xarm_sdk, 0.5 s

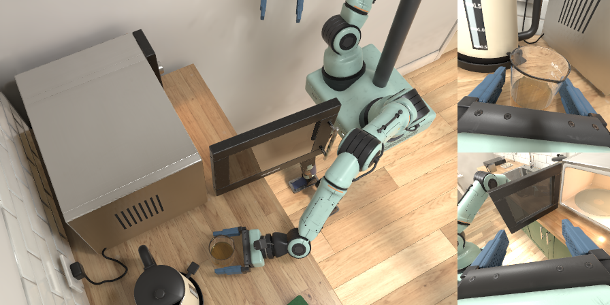R 221 -189 326, 51 77 -38, 84 -54 3, 94. L 669 278 45, 89 -40 -21, -41 -91 0, 94. Camera 787 591 1242, -21 -43 -88, -89 46 -1
right.set_servo_cartesian([220.7, -188.6, 325.9, 174.9, -67.4, 62.1])
right.set_gripper_position(850)
left.set_servo_cartesian([669.1, 278.5, 45.3, 179.3, -77.7, -23.5])
left.set_gripper_position(850)

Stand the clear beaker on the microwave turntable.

right.set_servo_cartesian([220.6, -188.5, 325.9, 174.9, -67.4, 62.1])
left.set_servo_cartesian([668.7, 278.8, 44.3, 179.5, -77.7, -23.6])
left.set_gripper_position(557)
